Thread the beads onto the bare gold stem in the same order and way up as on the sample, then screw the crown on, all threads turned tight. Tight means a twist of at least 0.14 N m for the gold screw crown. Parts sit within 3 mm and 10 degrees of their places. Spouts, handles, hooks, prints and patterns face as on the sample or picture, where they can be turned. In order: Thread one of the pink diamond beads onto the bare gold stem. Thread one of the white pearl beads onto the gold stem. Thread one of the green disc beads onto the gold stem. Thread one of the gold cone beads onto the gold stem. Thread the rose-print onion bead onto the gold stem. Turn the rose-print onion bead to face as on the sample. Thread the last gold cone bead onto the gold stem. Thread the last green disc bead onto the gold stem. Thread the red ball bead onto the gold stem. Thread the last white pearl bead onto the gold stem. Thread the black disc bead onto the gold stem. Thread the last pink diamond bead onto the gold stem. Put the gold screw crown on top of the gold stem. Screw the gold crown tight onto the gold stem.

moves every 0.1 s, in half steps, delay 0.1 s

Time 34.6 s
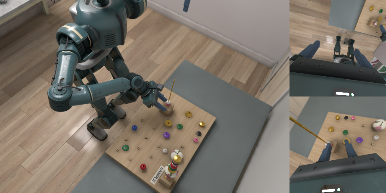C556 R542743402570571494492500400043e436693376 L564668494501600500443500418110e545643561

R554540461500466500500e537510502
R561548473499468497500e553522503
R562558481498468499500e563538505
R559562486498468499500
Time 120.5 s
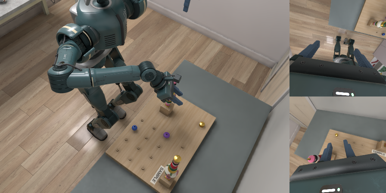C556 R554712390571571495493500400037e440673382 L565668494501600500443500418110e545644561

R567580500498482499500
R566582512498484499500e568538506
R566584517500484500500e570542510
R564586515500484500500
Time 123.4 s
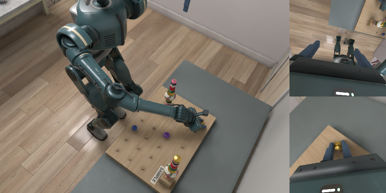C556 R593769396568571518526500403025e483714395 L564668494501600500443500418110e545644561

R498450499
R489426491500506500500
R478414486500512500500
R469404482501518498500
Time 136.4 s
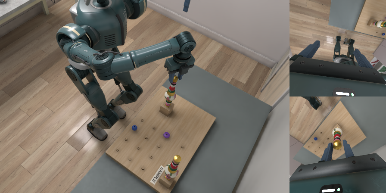C556 R547706414500600500587500550033e476672397 L565668494501600500443500418110e545644561

R500500500501392498500
R500500500501392498500
R500500500498400499500
R500500500498438499500e497498501
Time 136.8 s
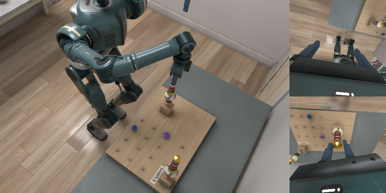C556 R547707414500600501523499597033e477675397 L565668494501600500443500418110e545644561

R500500500500478500500
hold
R500500500500500500467
hold
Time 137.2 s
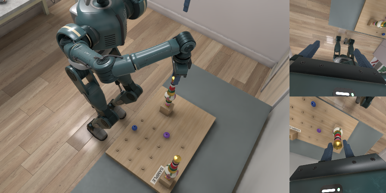C556 R547707414500600500495500600033e477675397 L565668494501600500443500418110e545644561

hold
hold
R500500500500508500500
R500500500500546500500
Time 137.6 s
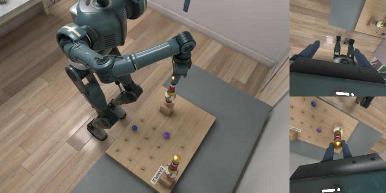C556 R547707414500600500495500600025e477675397 L565668494501600500443500418110e545644561

R500500500500586500500
R500500500500604500500
R500500500502608501500
R500500500502608501500
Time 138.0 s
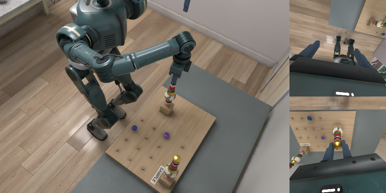C556 R547707414500600500547500588025e477674397 L565668494501600500443500418110e545644561

R500500500502606501500
R501500503502606501500e496482507
R501500503502608501500
R501500503502608501500
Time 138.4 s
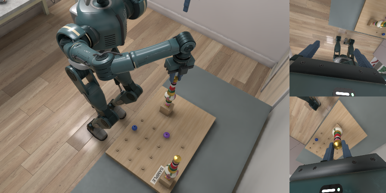C556 R547707414500600499596500526025e476671398 L565668494501600500443500418110e545644561

R499500502502608501500
R499500502503608499500
R501500503503606499500
R502500501503606499500e496484507
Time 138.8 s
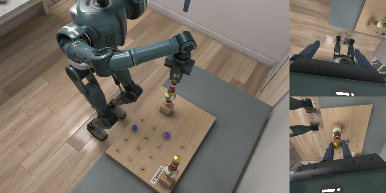C556 R546707414500600499585499448025e475668399 L565668494501600500443500418110e545644561

R502500501503608499500
R502500501503608499500
R502500501503608499500
R501500503501608498500
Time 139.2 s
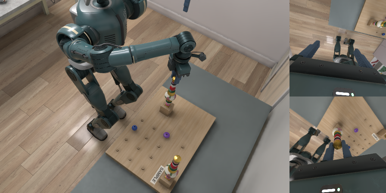C556 R547707414500600499521499402025e474665401 L564668494501600500443500418110e545644561

R501500503501608498500e492482509
R502500501503606499500
R502500501503606499500
R502500501501608498500
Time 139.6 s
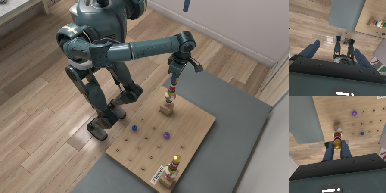C556 R546707414499600499443499418025e474662403 L564668494501600500443500418110e545644561

R502500501501608498500
R502500501501608498500e491478513
R502500501501608498500
R502500501501608498500
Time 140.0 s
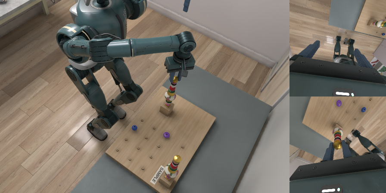C556 R546707414499600499401499485025e473658406 L564668494501600500443500418110e545644561

R503500499501606498500
R501500498501606498500
R500500500499608497500
R502500501499608497500
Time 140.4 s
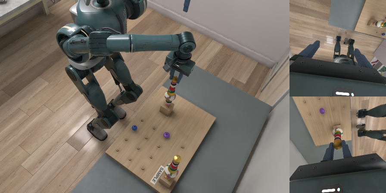C556 R546707414499600500421499561025e472654409 L565668494501600500443500418110e545644561

R503500499500600500500e498480525
R503500499500562500500
R500500500499522497500
hold
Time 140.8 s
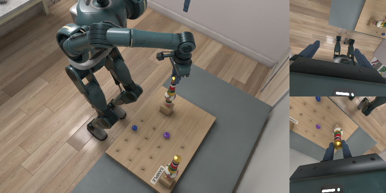C556 R547707414499600500477500597025e472650413 L565668494501600500443500418110e545644561

hold
R503500499
R503500499500500500510
R503500499500500500508
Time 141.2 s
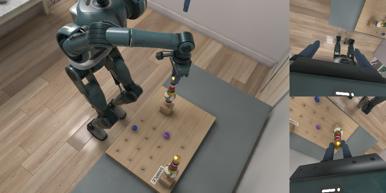C556 R546707414500600500478500598025e472650413 L565668494501600500443500418110e545644561

R500500500
hold
R500498500499492497500
R500500500499454497500
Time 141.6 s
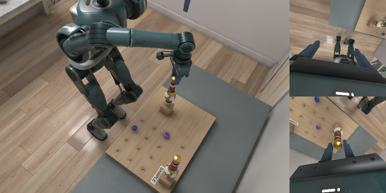C556 R547707414499600500478500598033e472650413 L565668494501600500443500418110e545644561

R500500500500412500500
R500502500500394500500
R500502500500390500500
R500500500500390500500
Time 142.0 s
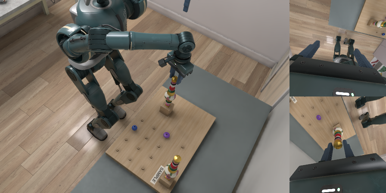C556 R547707414500600500431500572033e472653410 L565668494501600500443500418110e545644561

R500500500500390500500
R500500500500392500500
R500500500498392499500e500514488
R500500500499390497500
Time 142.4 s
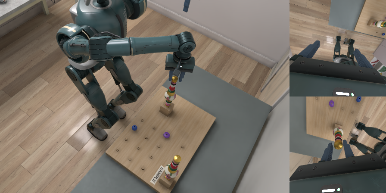C556 R547707414500600500400500497033e473658405 L565668494501600500443500418110e545644561

R500500500501390498500
R498502499500390500500
R500500500500390500500
R500500500500392500500e504512493
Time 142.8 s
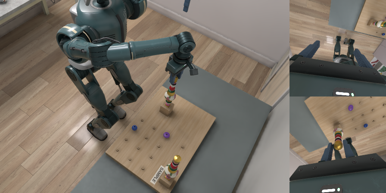C556 R547707414500600500435500424033e473662402 L565668494501600500443500418110e545644561

R500500500500392500500
R500500500501390498500
R500500500501390498500
R500500500498390499500
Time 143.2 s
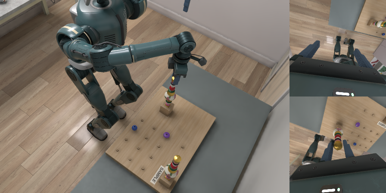C556 R547707414500600500512500401033e474665400 L565668494501600500443500418110e545644561

R500500500498390499500
R500500500500390500500e503510495
R500502500500390500500
R499500502500390500500
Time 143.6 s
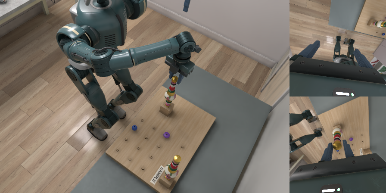C556 R547707414500600500582500442033e475668399 L565668494501600500443500418110e545644561

R500500500500392500500
R500500500500392500500
R500500500501390498500
R500502500501390498500e499506497
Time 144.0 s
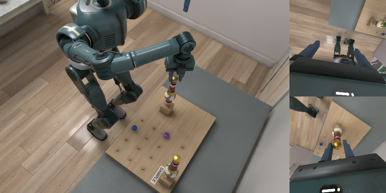C556 R547707414500600500598500521033e476672398 L565668494501600500443500418110e545644561

R500500500500390500500
R500498500500390500500
R500500500500398500500
R500502500500436500500
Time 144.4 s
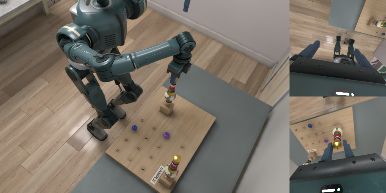C556 R547707414500600500550500587033e477674397 L565668494501600500443500418110e545644561

hold
hold
R500500500500500500467
hold
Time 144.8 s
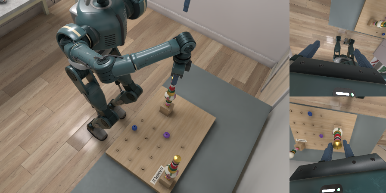C556 R547707414500600500524500597033e477675397 L565668494501600500443500418110e545644561

hold
hold
R500500500500508500500
R500500500500546500500
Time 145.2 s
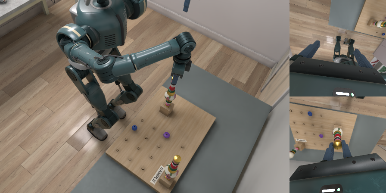C556 R547707414500600500524500597025e477675397 L565668494501600500443500418110e545644561

R500500500500586500500
R500500500500604500500
R500500500499606502500e497486505
R500500500499606502500
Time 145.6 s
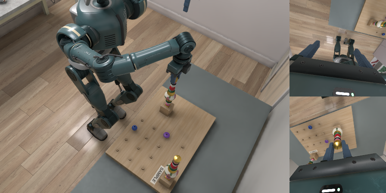C556 R547707414500600500570500571025e477674397 L565668494501600500443500418110e545644561

R500500500500606500500
R500500500502608501500
R500500500502608501500e496484507
R499500502502606501500
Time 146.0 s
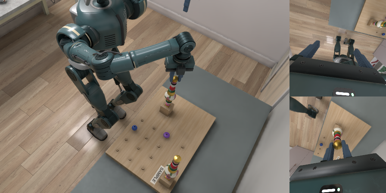C556 R547707414500600500600500498025e476671398 L564668494501600500443500418110e545644561

R499500502502606501500
R501500503502606501500
R501500503502608501500
R501500503502608501500e495482508
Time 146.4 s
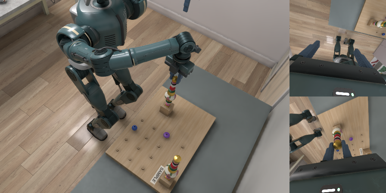C556 R547707414500600499568499426025e475668399 L565668494501600500443500418110e545644561

R501500503503606499500
R501500503503606499500
R502500501503608499500
R502500501503608499500
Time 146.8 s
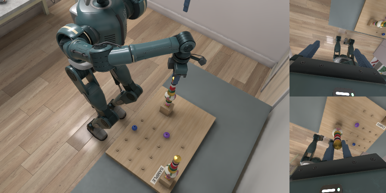C556 R546707414500600498493498400025e474664401 L564668494501600500443500418110e545644561

R502500501503606499500e493482510
R502500501504606498500
R501500503502608497500
R502500501501608498500
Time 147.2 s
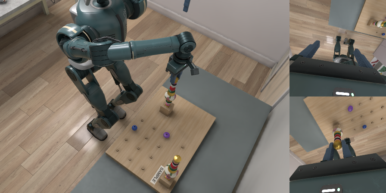C556 R546707414499600499423499436025e473660403 L564668494501600500443500418110e545644561

R503500502501606498500
R502500501502606497500
R502500501502600497500e491480513
R503500499502562497500
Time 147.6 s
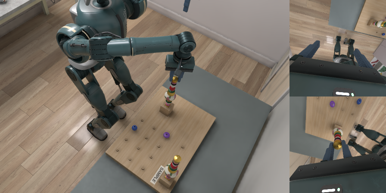C556 R546707414499600499401499512025e473657406 L565668494501600500443500418110e545644561

R503500499501522498500
hold
hold
R502500501499534497500
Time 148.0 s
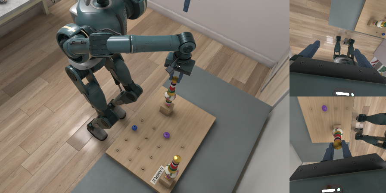C556 R546707414499600500408499539025e473655408 L565668494501600500443500418110e545644561

R502500501499570497500
R503500499499582497500
R503500499499582497500
R503500499499584497500
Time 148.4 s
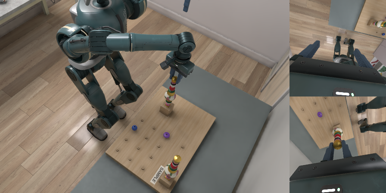C556 R546707414499600500432499573025e472653410 L564668494501600500443500418110e545644561

R501498498499578497510
R501498498499548497508
R500500500
R500502500500502500500
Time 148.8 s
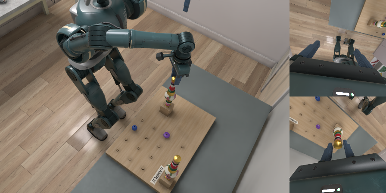C556 R547707414500600500477500597033e472651412 L565668494501600500443500418110e545644561

R500500500500492500500
R500500500500454500500
R500500500500412500500
R500502500500394500500
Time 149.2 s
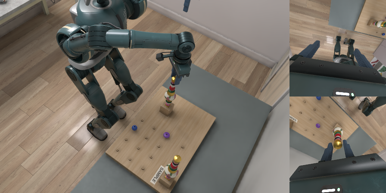C556 R547707414500600500464500593033e472652411 L565668494501600500443500418110e545644561

R500500500500392500500e501514484
R500500500500392500500
R500500500499392497500
R498502499501392498500
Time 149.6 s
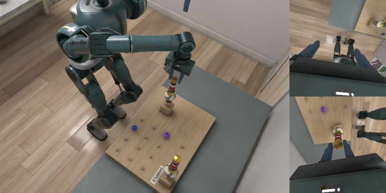C556 R547707414500600500408500538033e472655407 L564668494501600500443500418110e545644561

R500500500500392500500
R500500500498392499500
R500500500498392499500
R500500500500392500500e503514492
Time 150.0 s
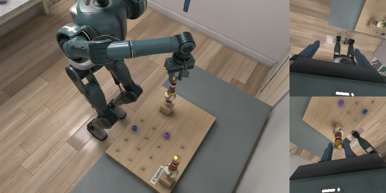C556 R547707414500600500409500459033e473660403 L565668494501600500443500418110e545644561

R500500500500392500500
R500500500500390500500
R500502500500390500500
R500500500501392498500
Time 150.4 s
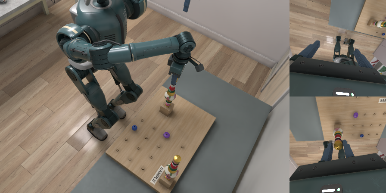C556 R546707414500600500469500405033e474664401 L565668494501600500443500418110e545644561

R500500500501392498500
R500500500500392500500e503512495
R500500500500392500500
R502500501500392500500
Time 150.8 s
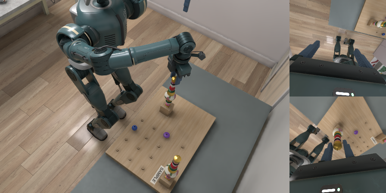C556 R546707414500600500548500412033e474667399 L564668494501600500443500418110e545644561

R500500500501392498500
R500500500501392498500
R500500500500392500500e501508498
R500500500498390499500
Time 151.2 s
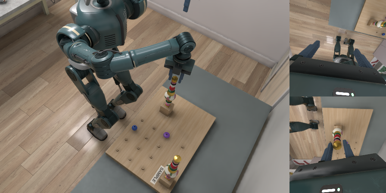C556 R547707414500600500597500475033e476671398 L565668494501600500443500418110e545644561

R500500500498390499500
R500502500500392500500
R500500500500392500500
R500500500500392500500
